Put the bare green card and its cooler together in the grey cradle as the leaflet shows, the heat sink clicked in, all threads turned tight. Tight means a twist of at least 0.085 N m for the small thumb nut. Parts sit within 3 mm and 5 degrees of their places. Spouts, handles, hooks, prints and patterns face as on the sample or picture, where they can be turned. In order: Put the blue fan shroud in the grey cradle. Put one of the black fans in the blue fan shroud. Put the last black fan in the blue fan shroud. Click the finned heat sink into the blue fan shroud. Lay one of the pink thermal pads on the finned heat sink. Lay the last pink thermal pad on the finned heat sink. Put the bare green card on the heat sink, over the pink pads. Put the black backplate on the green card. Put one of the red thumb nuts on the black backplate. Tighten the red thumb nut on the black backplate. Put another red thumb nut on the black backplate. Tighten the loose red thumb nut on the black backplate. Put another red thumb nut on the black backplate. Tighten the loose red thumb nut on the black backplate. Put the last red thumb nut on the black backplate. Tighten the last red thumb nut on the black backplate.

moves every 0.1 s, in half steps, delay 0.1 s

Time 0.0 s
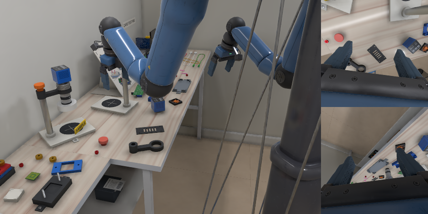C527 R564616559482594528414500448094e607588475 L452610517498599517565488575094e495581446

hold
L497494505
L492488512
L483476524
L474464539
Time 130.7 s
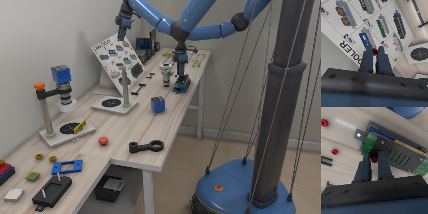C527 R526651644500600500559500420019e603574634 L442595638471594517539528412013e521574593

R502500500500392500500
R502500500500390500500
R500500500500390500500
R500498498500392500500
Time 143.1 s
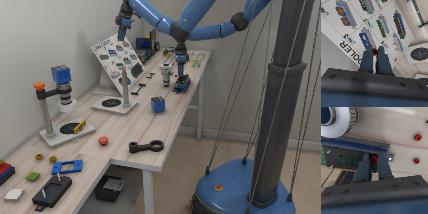C527 R526651644500600500492500600019e602574634 L442595638471594517539528412013e521574593

R502498500500492500500
R502498500500452500500
R500500500500412500500
R500500500500396500500
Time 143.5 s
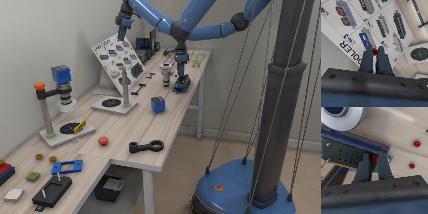C527 R526651644500600500458500591019e602574634 L442595638471594517539528412013e521574593

R500498500500392500500
R500500500500390500500
R500500500500390500500
R500498500500392500500
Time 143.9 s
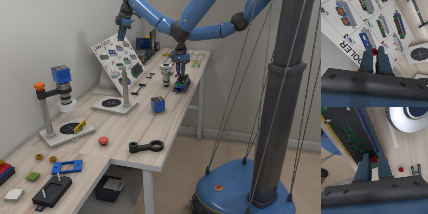C527 R526651644500600500404500529019e602574634 L442595638471594517539528412013e521574593

R502498500500392500500
R502500500500390500500
R500500500500392500500
R500500500500392500500
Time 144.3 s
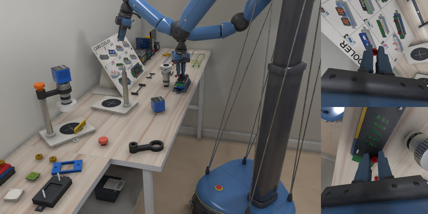C527 R526651644500600501414500449019e603574634 L442595638471594517539528412013e521574593

R500500500500390498500
R500500500500390498500
R500498500500392500500
R502498500500392500500
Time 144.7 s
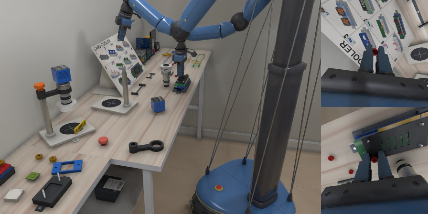C527 R526651644500600500480500402019e603574634 L442595638471594517539528412013e521574593

R502500500500392500500
R500500500500392500500
R500500500500392500500
R500498500500392500500
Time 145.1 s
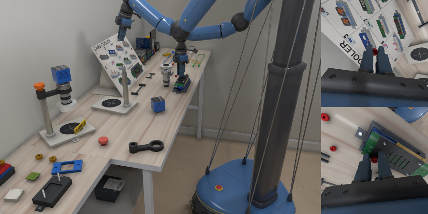C527 R526651644500600500559500419019e603574634 L442595638471594517539528412013e521574593

R500498500500390498500
R500500500500390498500
R500500498500392500500
R502500498500392500500
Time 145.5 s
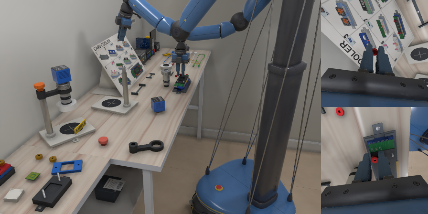C527 R526651644500600500599500490019e602574634 L442595638471594517539528412013e521574593

R502498500500392500500
R500498500498392500500
R500500500498390500500
R500500500500390500500
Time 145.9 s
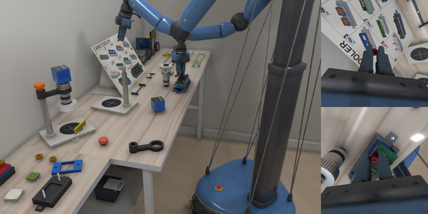C527 R526651644500600500574500567019e603574634 L442595638471594517539528412013e521574593

R500500500500398500500
R500498500500438500500
hold
R502500500500498500500
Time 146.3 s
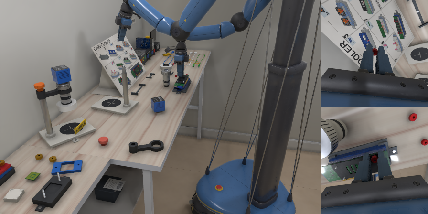C527 R526651644500600500534500594019e603574634 L442595638471594517539528412013e521574593

R502500500500500500481
hold
hold
hold
hold
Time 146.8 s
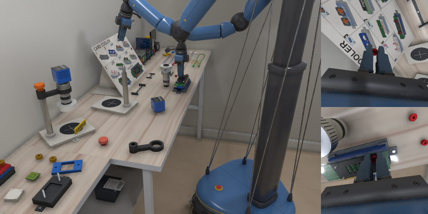C527 R526651644500600500534500594013e603574634 L442595638471594517539528412013e521574593

hold
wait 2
R500500500500546500500
R500500500500592500500
R500500500500606500500
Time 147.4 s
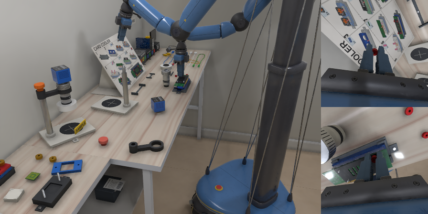C527 R526651644500600500564500577013e603574634 L442595638471594517539528412013e521574593

R500500500500608500500
R500500500500610500500
R500500500502610500500
R500500500502608500500
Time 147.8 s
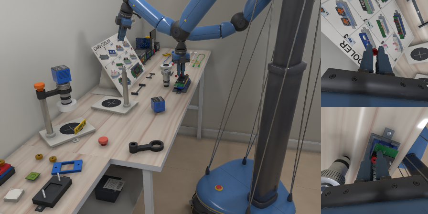C527 R526651644500600500600500504013e603574634 L442595638471594517539528412013e521574593

R500500500500608500500
R500500500500610500500
R500500500500610500500
R500500500500608500500
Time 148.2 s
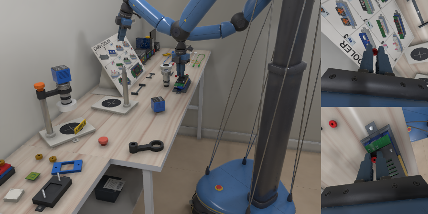C527 R526651644500600500562500422013e603574634 L442595638471594517539528412013e521574593

R500500500502608500500
R500500500502608500500
R500500500500608500500
R500500500500610500500
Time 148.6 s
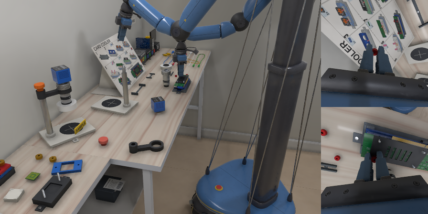C527 R526651644500600500495500400013e602574634 L442595638471594517538528412013e521574593

R500500500500610500500
R500500500500610502500
R500500500502608500500
R500500500500608500500
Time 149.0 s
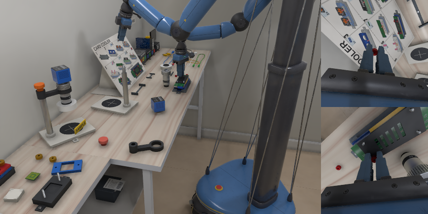C527 R526651644500600500422500437013e602573634 L442595638471594517539528412013e521574593

R500500500500608500500
R502500500500610500500
R502500500500610500500
R502500500500608500500
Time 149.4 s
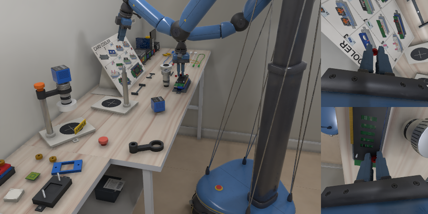C527 R526651644500600500401500516013e603574634 L442595638471594517539528412013e521574593

R500500500502608500500
R500500500502610500500
R500500500500610500500
R500500500500608500500
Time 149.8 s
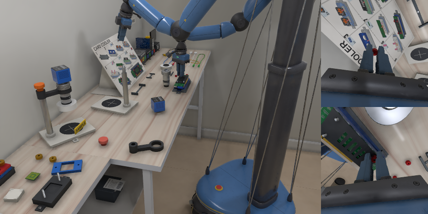C527 R526651644500600500446500584013e603574634 L442595638471594517538528412013e521574593

R500500500500600500510
R500500500500562500506
R500500500500522500500
hold
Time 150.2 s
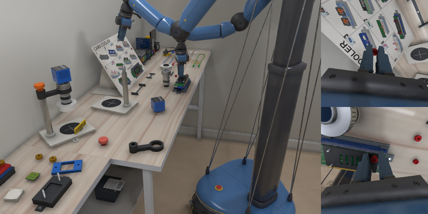C527 R526651644500600500491500600020e602574634 L442595638471594517539528412013e521574593

hold
hold
R500498500500492500500
R500498500500454500500
R500500500500412500500
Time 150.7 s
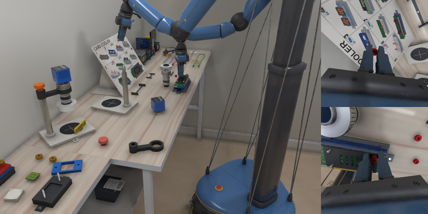C527 R526651644500600500484500599019e602573634 L442595638471594517539528412013e521574593

R502500500500394500500
R502498500500392500500
R500500500500392500500
R500500498500390500500
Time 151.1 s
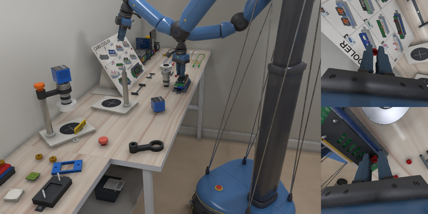C527 R526651644500600500413500549019e603574634 L442595638471594517539528412013e521574593

R500498498500390500500
R502500500500392500500
R502500500500392500500
R500500500500392500500
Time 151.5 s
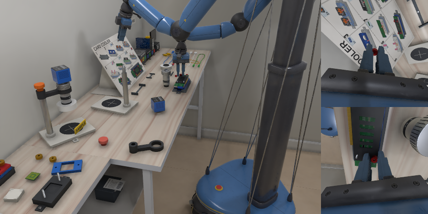C527 R526651644500600501405500468019e603574634 L442595638471594517539528412013e521574593

R500498500500392498500
R500498500500390498500
R500500500498390500500
R500500500498392500500
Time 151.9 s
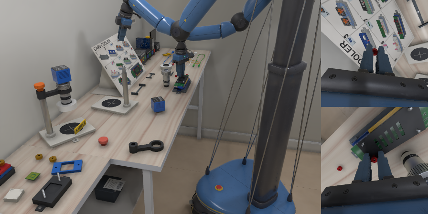C527 R526651644500600500451500413019e603574634 L442595638471594517539528412013e521574593

R500498500500392500500
R500498500500390500500
R502500500500390500500
R502500500500392500500
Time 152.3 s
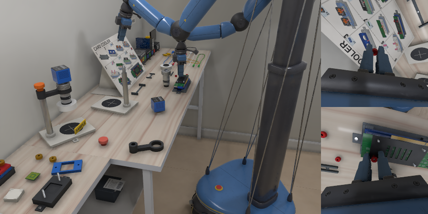C527 R526651644500600500532500405019e603574634 L442595638471594517539528412013e521574593

R500500500500392500500
R500500500500392500500
R500498500500392500500
R500498500500390500500
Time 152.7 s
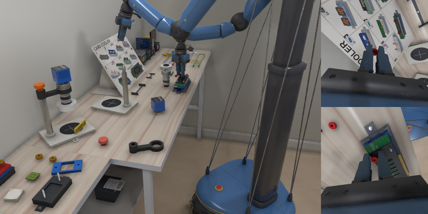C527 R526651644500600500591500460019e603574634 L442595638471594517539528412013e521574593

R500500500500390500500
R502500500500392500500
R500498500500392500500
R500500500500392500500
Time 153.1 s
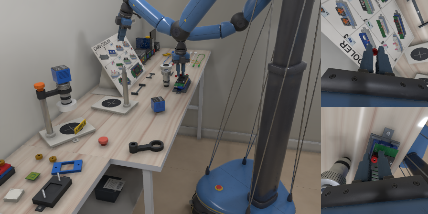C527 R526651644500600500591500541019e603574634 L442595638471594517539528412013e521574593

R500500500500392500500
R502500500500398500500
R500498500500436500500
hold
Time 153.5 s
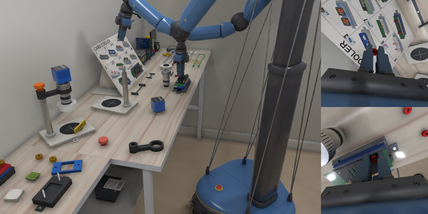C527 R526651644500600501537499593019e603574634 L442595638471594517539528412013e521574593

R500500500
R502500500500500500481
hold
hold
hold
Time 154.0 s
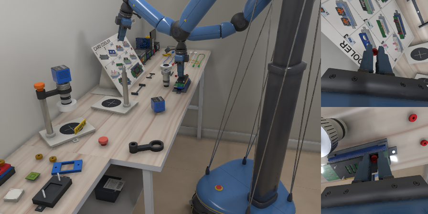C527 R526651644500600501534499594018e603574634 L442595638471594517539528412013e521574593

hold
hold
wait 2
R500500500500546500500
R500500500500594500500
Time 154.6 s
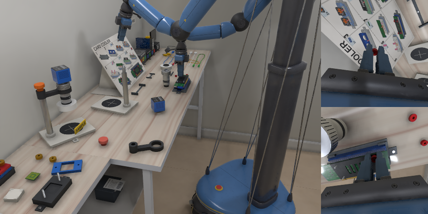C527 R526651644500600500547499588012e603574634 L442595638471594517539528412013e521574593

R500500500500608500500
R500500500500608500500
R500500500500608500500
R500500500500610500500
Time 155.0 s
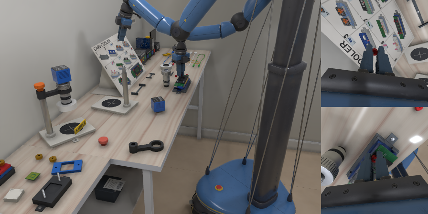C527 R526651644501600500594499535012e602574634 L442595638471594517539528412013e521574593

R500500500500610502500
R500500500500608500500
R500500500500608500500
R500500500502610500500
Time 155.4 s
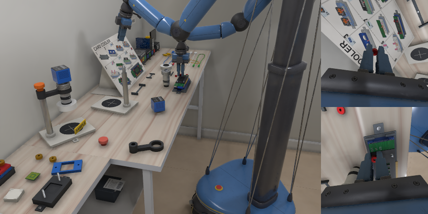C527 R526651644500600500589500454012e603574634 L442595638471594517539528412013e521574593

R500500500502608500500
R500500500500608500500
R500500500500610500500
R500500500500610500500
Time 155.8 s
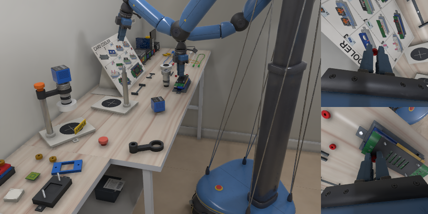C527 R526651644500600500525500403012e602573634 L442595638471594517539528412013e521574593

R500500500500608500500
R500500500500608500500
R500500500500610502500
R500500500500610502500
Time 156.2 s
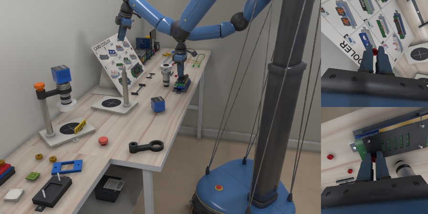C527 R526651644500600500445500416012e603574634 L442595638471594517539528412013e521574593

R500500500500608500500
R500500500500608500500
R502500500500608500500
R500500500500608500500
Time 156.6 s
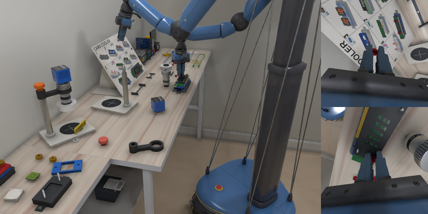C527 R526651644500600500401500484012e603574634 L442595638471594517539528412013e521574593

R500500500500610500500
R500500500500610500500
R500500500500610500500
R500500500500610500500
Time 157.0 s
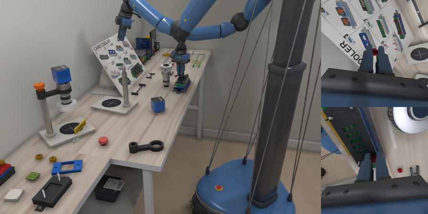C527 R526651644500600500422500562012e603574634 L442595638471594517538528412013e521574593

R500500500502612500500
R500500500502604500510
R500500500500564500506
R500500500500522500500
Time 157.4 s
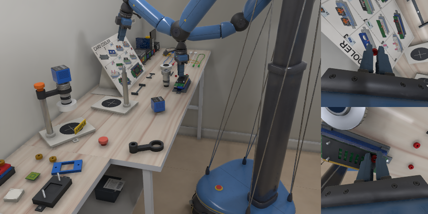C527 R526651644500600500487500599012e603574634 L442595638471594517539528412013e521574593

hold
R500498500500494500500
R500498500500460500500
R500500500500422500500
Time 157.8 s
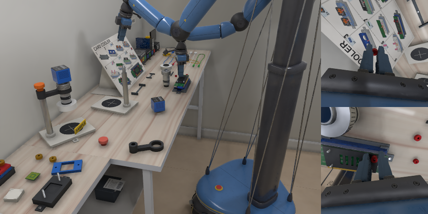C527 R526651644500600500485500599019e602574634 L442595638471594517539528412013e521574593

R500500498500406500500
R500498498500406500500
R500498500500406500500
R502500500498404500500
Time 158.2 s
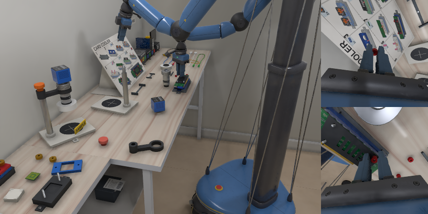C527 R525651644500600501425500566019e602574634 L442595638471594517539528412013e521574593

R502500500498404500500
R500500500500412500500
R500500500500446500500
R500498500500480500500
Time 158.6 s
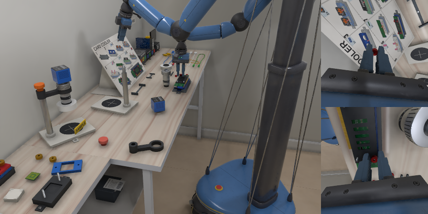C527 R526651644500600500400500505019e603574634 L442595638471594517539528412013e521574593

hold
R502500500500500500481
R502500500
hold
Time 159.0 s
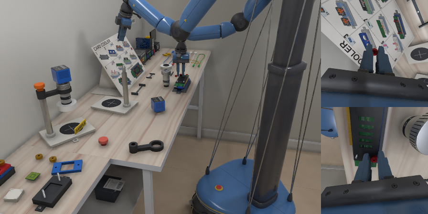C527 R526651644500600500400500501019e603574634 L442595638471594517539528412013e521574593

hold
hold
hold
R500500500500508500500
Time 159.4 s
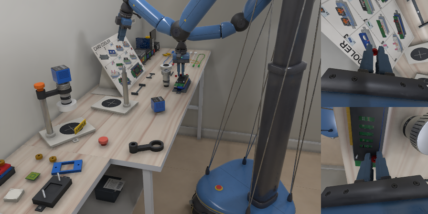C527 R526651644500600500400500501012e603574634 L442595638471594517539528412013e521574593

R500500500500540500500
R500500500500574500500
R500500500500590500500
R500500500500586500500
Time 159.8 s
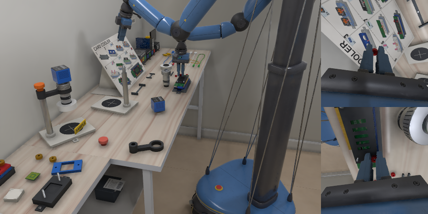C527 R526651644500600500407500538013e603574634 L442595638471594517539528412013e521574593

R500500500500552500500
R500500500500518500500
hold
hold
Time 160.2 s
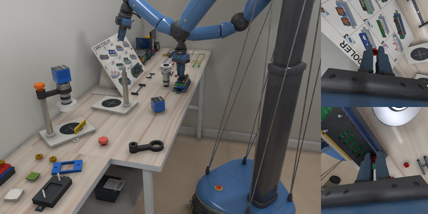C527 R526651644500600500424500565012e603574634 L442595638471594517539528412013e521574593

R500500500500520500500
R500500500500536500500
R500500500500526500500
hold
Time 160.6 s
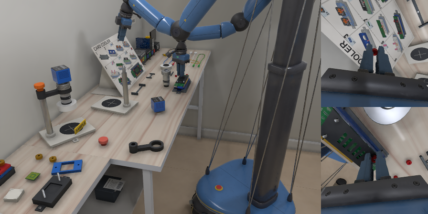C527 R526651644500600500435500576012e603574634 L442595638471594517539528412013e521574593

hold
R500500500500502500510
R500500500500502500508
hold
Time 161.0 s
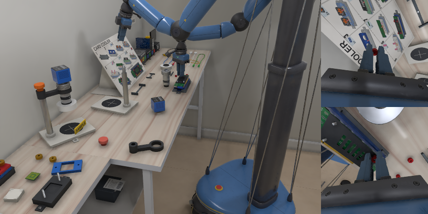C527 R526651644500600500436500577018e603574634 L442595638471594517539528412013e521574593

hold
R500500500500494500500
R500500500500458500500
R500498500500418500500
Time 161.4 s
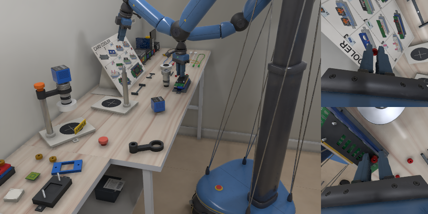C527 R526651644500600500427500568020e602574634 L442595638471594517539528412013e521574593

R500498500500400500500
R500500500500398500500
R502500500500398500500
R502498500500398500500
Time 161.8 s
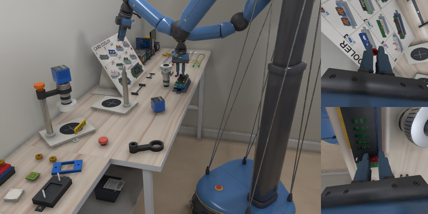C527 R526651644500600500400500497020e603574634 L442595638471594517539528412013e521574593

R500500500500398500500
R500500500500398500500
R500500500500398500500
R502500500500406500500
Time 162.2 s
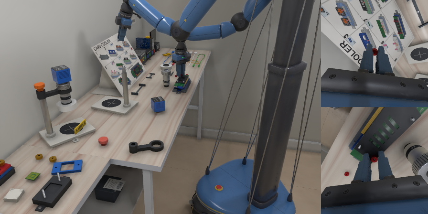C527 R526651644500600500438500422020e603574634 L442595638471594517539528412013e521574593

R500498500500446500500
R500496498500490500500
R500496498500514500500
R502496500500526500500
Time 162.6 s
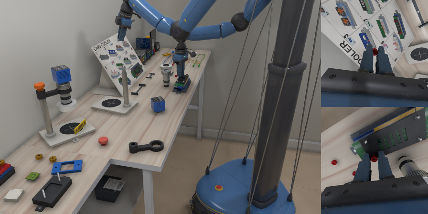C527 R526651644500600500446500416020e603574634 L442595638471594517539528412013e521574593

R502494500500532500500
R500492500500536500500
R500492500500538500500
R500492500500538500500
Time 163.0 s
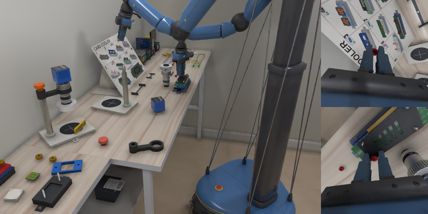C527 R526649644500600500426500433020e603574634 L442595638471594517539528412013e521574593

R500492500500536500500
R500492500500536500500
R500492500500538500500
R500492500500538500500
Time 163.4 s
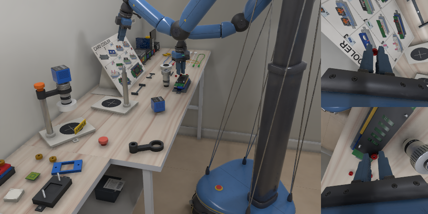C527 R526648644500600500408500461020e603574634 L442595638471594517539528412013e521574593

R500492500500536500500
R502494500500536500500
R502494500500536500500
R500492500500536500504
